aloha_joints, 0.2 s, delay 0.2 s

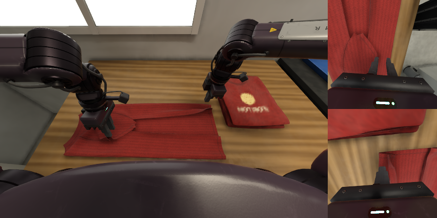R joints 128 43 -128 112 -70 21 64, 452 -213 72, 0 0 -100, -100 0 0, 0. L joints 139 53 -123 138 -78 40 -102, 276 201 111, -28 0 -96, -96 0 28, 22. Torso joints 601. Base. Head 0 57. Camera 124 0 499, 54 0 -84, 0 -100 0
[2.430, 0.923, -2.149, 2.416, -1.362, 0.701, -1.776, 0.20, 2.240, 0.752, -2.239, 1.962, -1.224, 0.370, 1.115, 0.00, 0.601, 0.000, 0.000, 0.000, -0.001, 1.001]

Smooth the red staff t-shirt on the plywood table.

[2.430, 0.924, -2.149, 2.417, -1.362, 0.702, -1.775, 0.20, 2.162, 0.742, -2.261, 1.920, -1.172, 0.307, 1.095, 0.00, 0.601, 0.000, 0.000, 0.000, -0.002, 1.001]
